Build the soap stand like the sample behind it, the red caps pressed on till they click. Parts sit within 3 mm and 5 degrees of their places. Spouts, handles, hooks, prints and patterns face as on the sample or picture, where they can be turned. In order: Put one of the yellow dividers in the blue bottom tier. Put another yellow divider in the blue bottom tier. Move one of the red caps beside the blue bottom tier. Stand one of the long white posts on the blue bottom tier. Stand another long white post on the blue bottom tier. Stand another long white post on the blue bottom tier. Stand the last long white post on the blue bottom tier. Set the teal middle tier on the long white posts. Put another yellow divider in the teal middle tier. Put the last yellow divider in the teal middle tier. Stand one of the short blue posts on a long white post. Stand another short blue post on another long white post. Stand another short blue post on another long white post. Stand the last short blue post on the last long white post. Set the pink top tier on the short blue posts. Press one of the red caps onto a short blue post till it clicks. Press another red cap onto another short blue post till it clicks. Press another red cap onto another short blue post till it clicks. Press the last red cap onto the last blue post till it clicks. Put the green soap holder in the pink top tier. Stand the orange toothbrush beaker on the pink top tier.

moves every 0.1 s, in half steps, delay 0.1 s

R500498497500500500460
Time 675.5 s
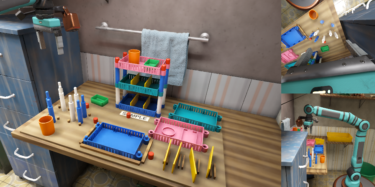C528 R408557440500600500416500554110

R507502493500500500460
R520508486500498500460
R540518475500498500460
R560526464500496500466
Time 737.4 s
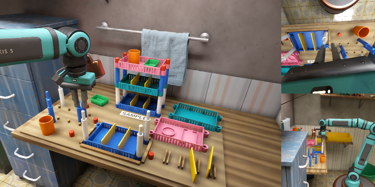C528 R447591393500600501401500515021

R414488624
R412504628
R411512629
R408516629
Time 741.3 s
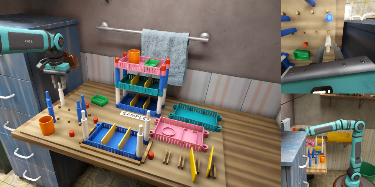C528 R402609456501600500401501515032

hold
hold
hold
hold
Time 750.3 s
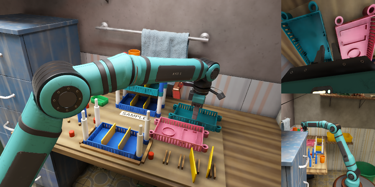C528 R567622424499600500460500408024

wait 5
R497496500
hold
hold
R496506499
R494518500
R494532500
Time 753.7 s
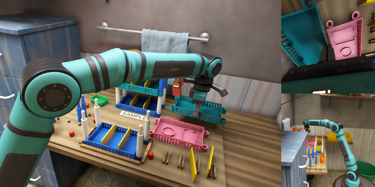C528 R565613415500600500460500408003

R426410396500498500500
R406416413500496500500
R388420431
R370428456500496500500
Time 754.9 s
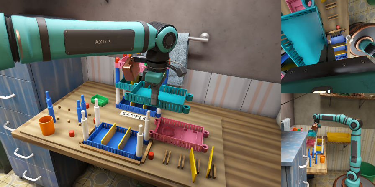C528 R512585390501600500466500406003

R353496448
R363502446
R379506448
R400512455
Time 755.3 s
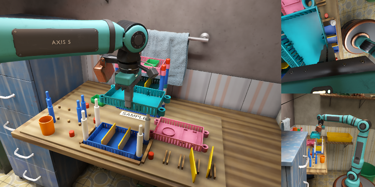C528 R490585383500600500467500406003

R423518464
R451518475500500500500
R473516487
hold
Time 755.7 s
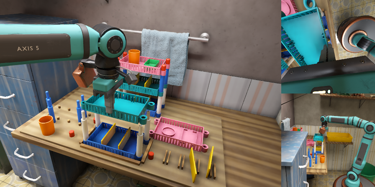C528 R476588377500600500467500406003

hold
hold
R499498499
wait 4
R499498499
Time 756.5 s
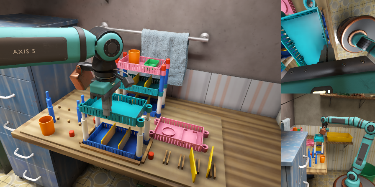C528 R475589376500600500467500405003

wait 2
R501496499
hold
R501498499
R500502500
R499508499
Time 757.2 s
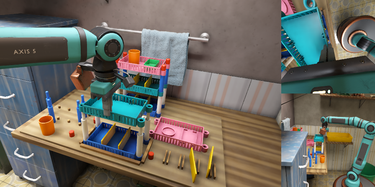C528 R476589376500600500467500405003

R499510499
R499512499
R499512499
R499512499
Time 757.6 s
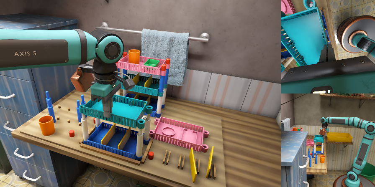C528 R476591376500600500467500405003

R499512499
R499510499
R499510499
R499510499
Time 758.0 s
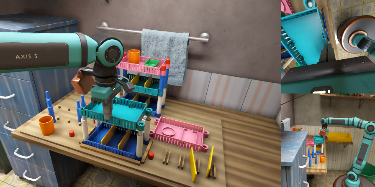C528 R476593376500600500467500405003

R499512499
R499512499
R499512499
R499512499
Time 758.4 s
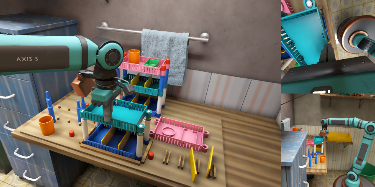C528 R476596376500600500467500405003

R499512499
R499512499
R499512499
R499508499
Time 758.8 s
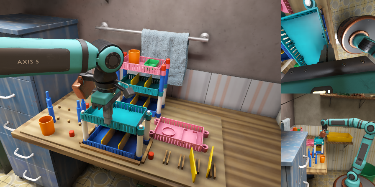C528 R476598376500600500468500405003

hold
hold
hold
R499500499500500500512
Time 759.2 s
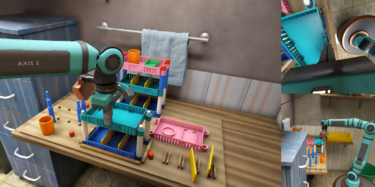C528 R476599376500600500467500405003

hold
hold
hold
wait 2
R497482500
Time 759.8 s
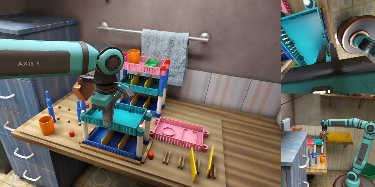C528 R476599376500600500467500405015

R500464500500502500500
R510446496500510500500
R526438489500522500500
R554442478500534500500
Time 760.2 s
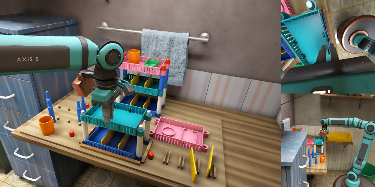C528 R476594376500600500465500406015

R579454470500544500510
R598470463500548500500
R608486461501550499500
R611502459501552499500
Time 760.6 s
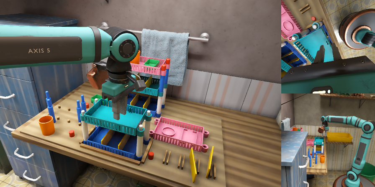C528 R488588372500600500446500416025

R612514460500552500500
R611524461499552499500
R611532467499552499500
R608536470499552499500
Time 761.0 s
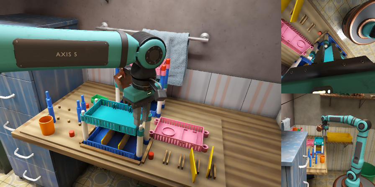C528 R505590366500600500425500434025

R606540474499552499500
R608544478500550500500
R606548483501550499500
R606550488501552499500
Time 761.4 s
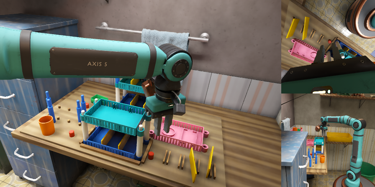C528 R522596362499600500410499457025

R606552491500552497500
R605556495499552499500
R600558497499550499500
R586562499499548499500
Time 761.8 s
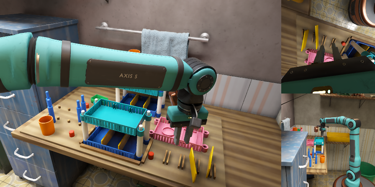C528 R539605361500600500401500484025

R572562502500542497500
R549560502501536499500
R533554502501528499500
R516540499500518500500
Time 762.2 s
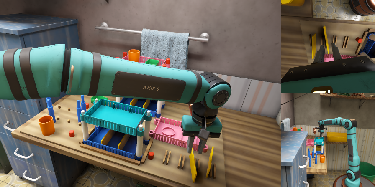C528 R550615361500600500400500506025

R506528500
hold
hold
R499500499
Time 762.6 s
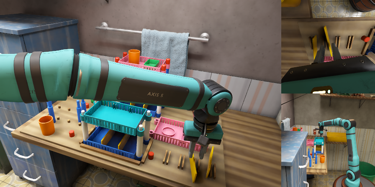C528 R552620361500600500401500512025

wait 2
R494508500
R494522500
R493536501
R496544501
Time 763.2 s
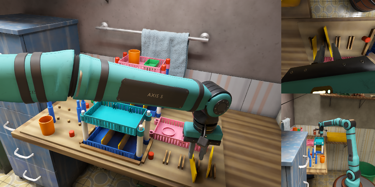C528 R551621361500600500401500512025

R497542500
R497534500
R499520499
hold
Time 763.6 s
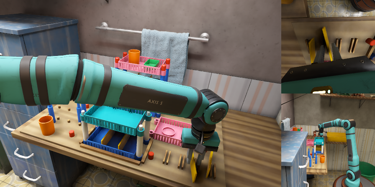C528 R551628361500600500401500512025

R497502500
R497500500501500499476
hold
hold
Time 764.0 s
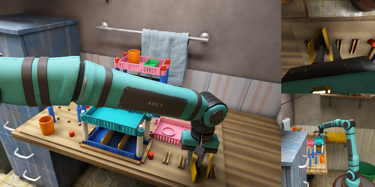C528 R551629361500600500401500512024

hold
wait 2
R499482499
R494464500
R484440504
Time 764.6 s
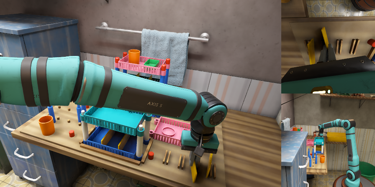C528 R551629361500600501401500512004

R467424512500502500500
R445408524500504500500
R426396533500508500500
R411392540500508500500
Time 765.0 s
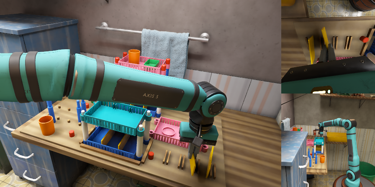C528 R548620363500600501401500513004

R403390544500510500500
R401392544500510500500
R399392546500510500500
R393396546500510500500
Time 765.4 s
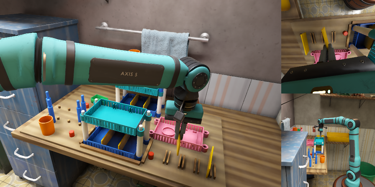C528 R534603369501600500402501517004

R388404548501510501500
R381418550501510501500
R374432551501510501500
R365452551501510501500
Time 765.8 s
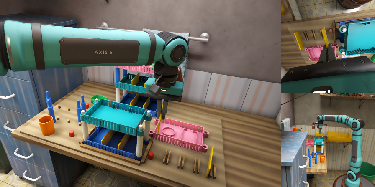C528 R518589377501600500403501523004

R359466551500510500500
R357482551500510500500
R358496550500510500500
R368506545501510501500
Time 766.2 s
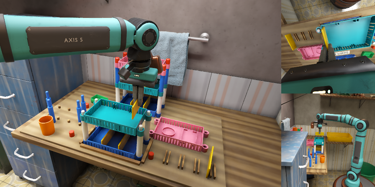C528 R498583384501600500404501528004

R379514540
R401522530
R423524525501502501500
R450524515
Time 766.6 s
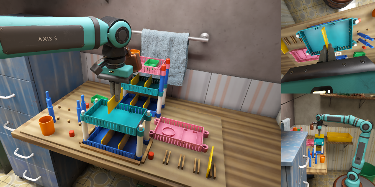C528 R479584391501600500405501532004

R473520507
hold
hold
hold
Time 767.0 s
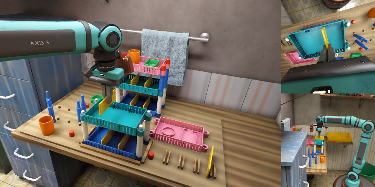C528 R473588393500600501405500532004

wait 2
R499502499
R499506499
R499510499
R499512499
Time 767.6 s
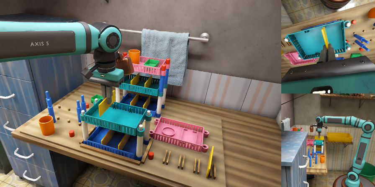C528 R472589393500600501405500532004

R499512499
R499512499
R499512499
R499512499
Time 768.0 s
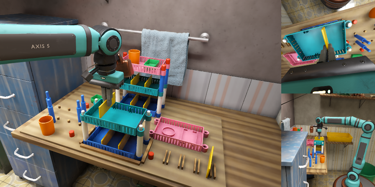C528 R472591393500600501405500532004

R500512500
R500512500
R499512499
R499512499
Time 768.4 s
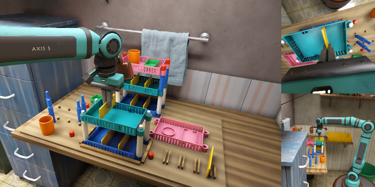C528 R473593393500600501405500532004

R499512499
R499512499
R499512499
R499512499
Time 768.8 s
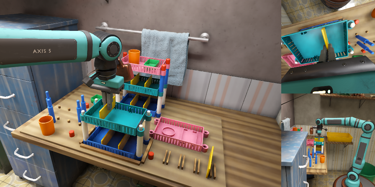C528 R473595393500600501405500532004

R499512499
R499512499
hold
hold
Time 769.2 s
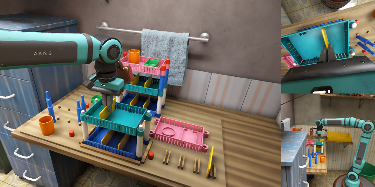C528 R473597393500600501405500532004

hold
R499500499500500500510
hold
hold
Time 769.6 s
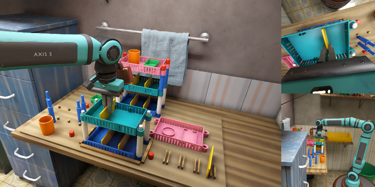C528 R473598393500600501405500532014

hold
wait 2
R497470500
R504444499
R533424493
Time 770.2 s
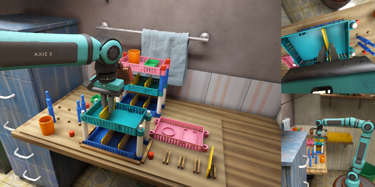C528 R473597393500600501405500532014

R568424487
R605444478500502500500
R629468469500504500510
R642496459
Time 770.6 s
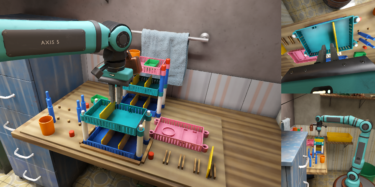C528 R483586391500600501405500533014

R643516452499506499500
R641532446499506499500
R636542445499506499500
R636550445499506499500
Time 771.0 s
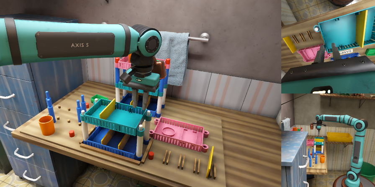C528 R505588385500600501406500535024

R636556448
R636558450499506499500
R635560455
R633560456500506497500
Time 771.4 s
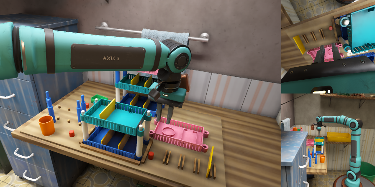C528 R526597377500600500408500538024

R633560459500506497500
R635562460500506497500
R633562462500506500500
R626560466
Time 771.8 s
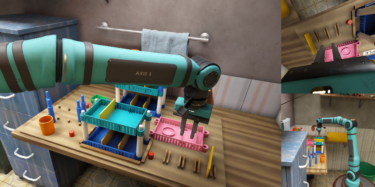C528 R547607371500600501409500541024

R613556470
R591548475499502499500
R569542482
R541532488
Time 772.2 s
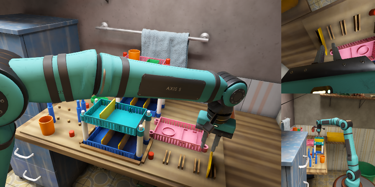C528 R564616366499600501409499542024

R521522493
hold
hold
R497500500
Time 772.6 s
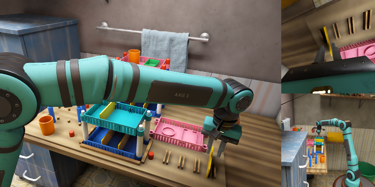C528 R568620365500600500410500543024

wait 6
R497496500
hold
hold
R496508501
R494520500500498500500
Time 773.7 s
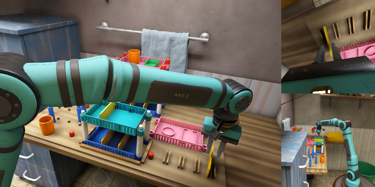C528 R568620365500600500410500543024

R494536500
R497542500
R497542500
R497534500
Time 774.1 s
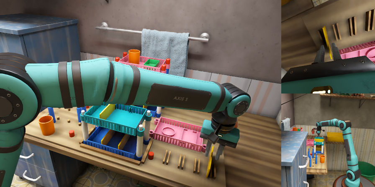C528 R568624366500600500409500542024

R497520500
hold
hold
R499498499501500499476
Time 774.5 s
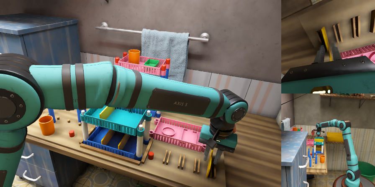C528 R568629366500600500409500542024

hold
hold
R497498500500500500500
hold
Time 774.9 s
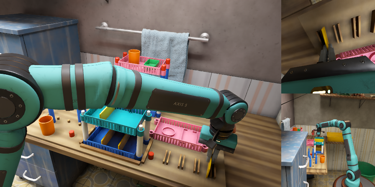C528 R568629366500600501409500542004

hold
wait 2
R497482500
R496464499
R486442500
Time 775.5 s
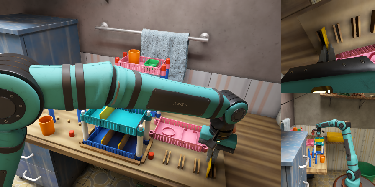C528 R568629366500600500409500542004

R470426504
R442416509
R415414516500498500500
R394416520500496500500
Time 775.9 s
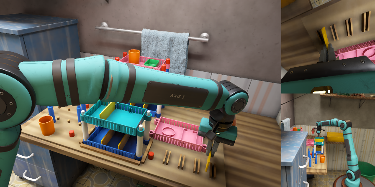C528 R565620366500600500409500542004

R382418523
R381420527500496500500
R382418529500496500500
R385414531500494500500
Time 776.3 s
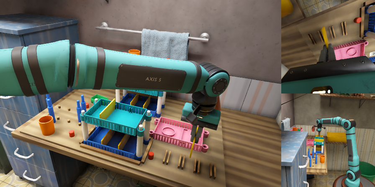C528 R548607369501600500408501540004

R388412531
R388412534501494501500
R385418537
R379428540501494501500
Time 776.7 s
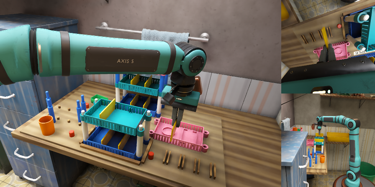C528 R531595374501600500407501538004

R374440540
R368458540500494500500
R365472540
R372488536500496500500
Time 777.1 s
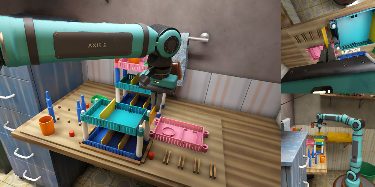C528 R513585381501600500406501535004

R384500533501496501500
R405512526
R426520522
R453520512
